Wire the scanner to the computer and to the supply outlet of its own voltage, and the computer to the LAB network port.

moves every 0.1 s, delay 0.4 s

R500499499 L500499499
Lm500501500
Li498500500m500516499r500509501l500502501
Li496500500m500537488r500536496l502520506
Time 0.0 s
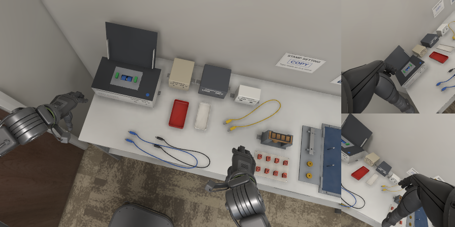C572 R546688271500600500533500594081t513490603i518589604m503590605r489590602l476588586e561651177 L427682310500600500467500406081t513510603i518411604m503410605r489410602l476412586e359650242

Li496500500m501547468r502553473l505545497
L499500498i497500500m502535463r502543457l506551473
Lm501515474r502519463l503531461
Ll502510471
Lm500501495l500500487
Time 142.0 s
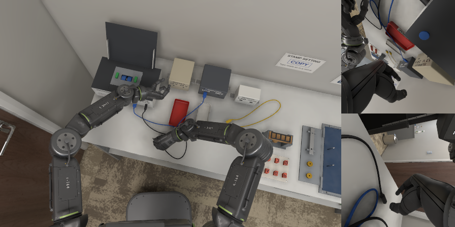C572 R485781309441574533446496416012t512522604i513556605m506536562r491534555l482533550e566697287 L494745365560509579435448555014t513479604i513442606m505464562r492466555l482467550e413699287

hold
hold
hold
Rt503500501
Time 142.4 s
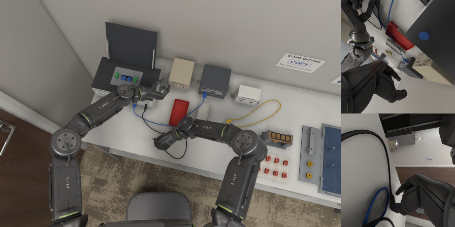C572 R485787309440574530451496413012t512522604i513556605m506536562r491534555l482533550e566703287 L494745366560509579435448555014t513479604i513442606m505464562r492466555l482467550e413699287

Rt502504500i500494500
Rt502505500
Rt502505500i501494500
Rt502505500i501492499
Rt502504500i501492499
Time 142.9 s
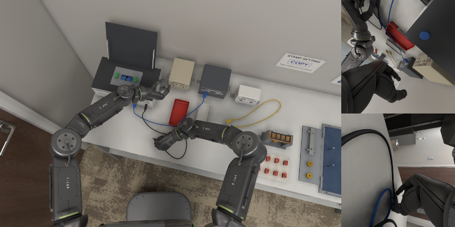C572 R486788309440574531451496413011t510522604i512557605m506536562r491534555l482533550e566705286 L494745365560509579435448555014t513479604i513442606m505464562r492466555l482467550e413699287

Rt501505500i501492499
Rt501503500i501492499
R500502500t502505498i502492497
Rt502510496i502487495m500500498r500500498l501500498
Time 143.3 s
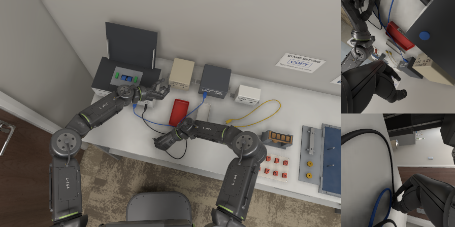C572 R485788309440574530451496413005t511527604i513552606m506536562r491534555l482533550e566705286 L494745365560509579435448555014t513479604i513442606m505464562r492466555l482467550e413699287

Rt503515494i504482492m500500497
Ri503482493r500500497e501504499
Rt502512496m500500497l501500498
Rt502513495m500500497r500500498
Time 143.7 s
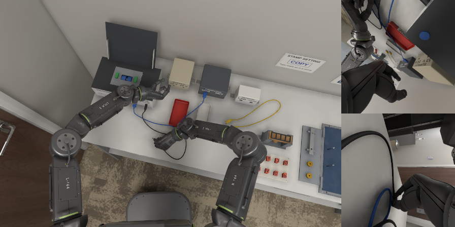C572 R485788309439574530451496413002t511529605i513550607m506536562r491534555l482533550e566705286 L494745365560509579435448555014t513479604i513442606m505464562r492466555l482467550e413699287

Rr500500498l501500498
Rm500500497r500500498l500500498
hold
Rm500500497r500500498l500500498
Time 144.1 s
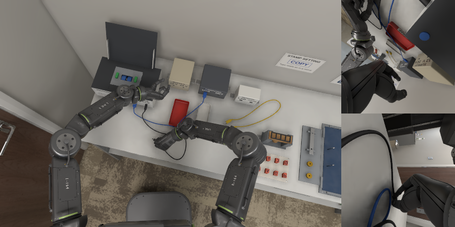C572 R485788309439574530451495413000t511530604i513549606m506536559r492534552l482533548e567706286 L494745365560509579435448555014t513479604i513442606m505464562r492466555l482467550e413699287

hold
R501494502t502515495i504480492m500501498r500501498l500501499
R503482505500501499500t502516494i504480491l500501499
R506471510500506500500t501514495i503483493
R510467516500514500500t501510497i502489496r500501499l500501499
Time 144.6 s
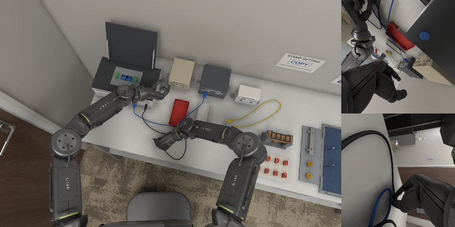C572 R485788309439574530451495413000t511530604i513549606m506537555r492533550l482533545e567706286 L494745365560509579435448555014t513479604i513442606m505464562r492466555l482467550e413699287

R513471521500521500500t502508497i502492497
R516478526500525500500r500501500
R517485528500527500500r500501500
R517490529500527500500t501509498
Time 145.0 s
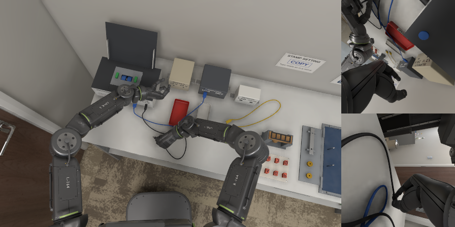C572 R486783311441574531449496414001t510529604i513548605m506537553r492534548l482534544e568702286 L494745366560509579435448555014t513479604i513442606m505464562r492466555l482467550e413699287

R515493528500527500500
R515495528500527500500
R515497528501527500500t502510497i501491497
R515499529501527499500t502512496i501489496
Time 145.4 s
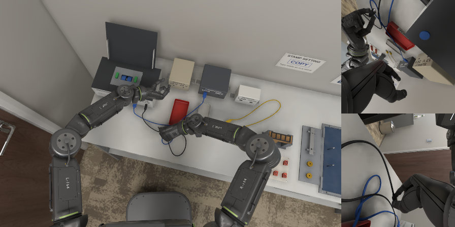C572 R492775321452574546427496431002t511529604i514548606m506538553r492535548l482535543e575697282 L494745365560509579435448555014t513479604i513442606m505464562r492466555l482467550e413699287

R515501530500527499500t502514495i501487495
R515502531500527500500t502515495i501485495
R515503533500527500500t503516494i503484494
R516504535501526500500t504518493i504482492r499501499l500501500
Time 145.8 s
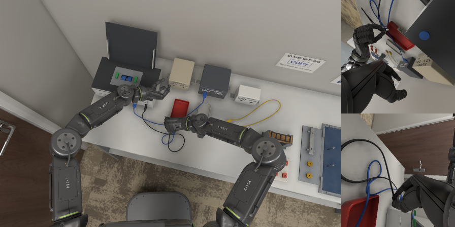C572 R498773332469574559409495459001t510529604i514548605m506538553r492536547l482535543e579696279 L494745365560509579435448555014t513479604i513442606m505464562r492466555l482467550e413699287

R517507538500524499500
R518511543500521499500
R517513544501516499500t505517494
R514513539501509500500
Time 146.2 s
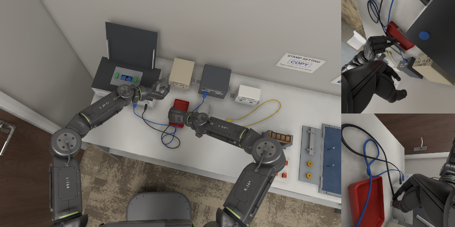C572 R504774343490575566401496490000t509530604i514548606m506537553r492536547l482535543e579698279 L494745365560509579435448555014t513479604i513442606m505464562r492466555l482467550e413699287

R510510527
R505505514
L499499498
Rt505513496i502489496
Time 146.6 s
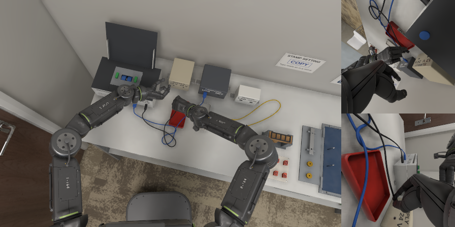C572 R511777358508575566401496517000t508530604i513547605m506537553r491536547l481535543e574702283 L494745365560509579435448555014t513479604i513442606m505464562r492466555l482467550e413699287

Rt504508498i501493498
hold
Rt504509497
Rr500500501
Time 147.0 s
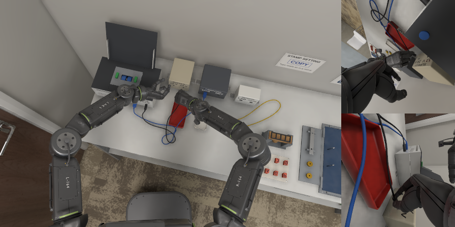C572 R514780365510575566402496520000t508529604i513547605m506537553r491536547l481536543e570705284 L494745365560509579435448555014t513479604i513442606m505464562r492466555l482467550e413699287

hold
hold
hold
hold
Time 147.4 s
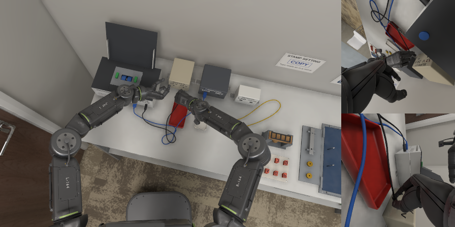C572 R514780365510575566402496520001t510529604i513548606m506537553r491536547l481536543e570705284 L494745365560509579435448555014t513479604i513442606m505464562r492466555l482467550e413699287

R499499501501502499500
R499498504502503499500t501509498i502491497m500500501l501499500
R499498505
R499498505502501500500
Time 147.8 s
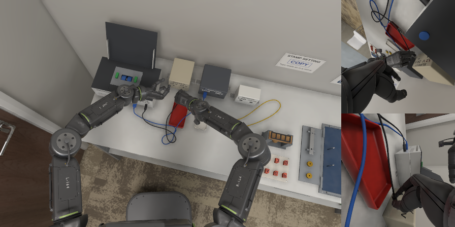C572 R514780365510575566402496519001t511529604i513549606m506537553r491536548l481536543e570705284 L494745365560509579435448555014t513479604i513442606m505464562r492466555l482467550e413699287

R499498504
R500499504
R501499505
R501499505
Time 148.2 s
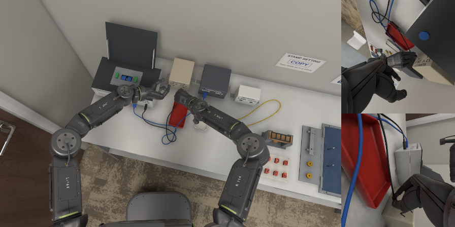C572 R514780367512574567403496522001t510529604i514548606m506537553r491536548l482535543e570706285 L494745365560509579435448555014t513479604i513442606m505464562r492466555l482467550e413699287

hold
Rt501510497
Rt501512495i501489496m500500499r500500499
Rt501514495i501488495
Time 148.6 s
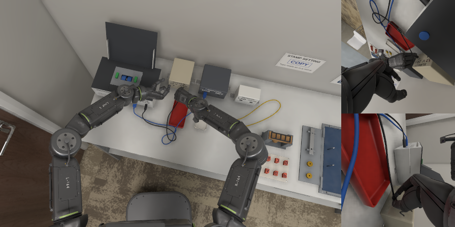C572 R514780369512573567402496522001t510529604i514548606m506537554r491536548l482535543e568706285 L494745365560509579435448555014t513479604i513442606m505464562r492466555l482467550e413699287

Rt501515494i502486494
Rt502519492i503482492
R501499502t503525488i504476488
R502499503t504526488i504475488
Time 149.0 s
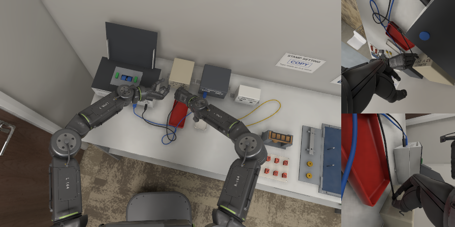C572 R514780369512573567403496522001t510530604i514548606m506538553r491536547l482535543e568706285 L494745365560509579435448555014t513479604i513442606m505464562r492466555l482467550e413699287

R502499504i505475487
R502499505
hold
R502500504
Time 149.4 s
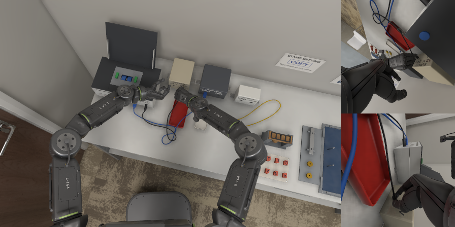C572 R514780369512573567403496522000t510530603i513548605m506537553r491536547l482535543e568706285 L494745365560509579435448555014t513479604i513442606m505464562r492466555l482467550e413699287

R501500503
hold
hold
hold
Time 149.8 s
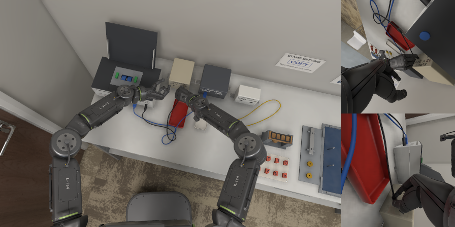C572 R515780370512573567403496522000t510530604i514547605m506537553r491536547l482535543e567706286 L494745365560509579435448555014t513479604i513442606m505464562r492466555l482467550e413699287

hold
hold
Re499503499
hold
Re500507499
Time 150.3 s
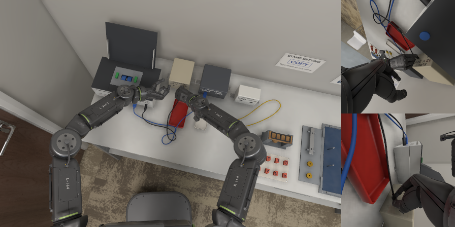C572 R515780370512573567403496522000t510530604i514547605m506537553r491536547l482535543e567706286 L494745365560509579435448555014t513479604i513442606m505464562r492466555l482467550e413699287

hold
Re501508498
hold
Re503512496
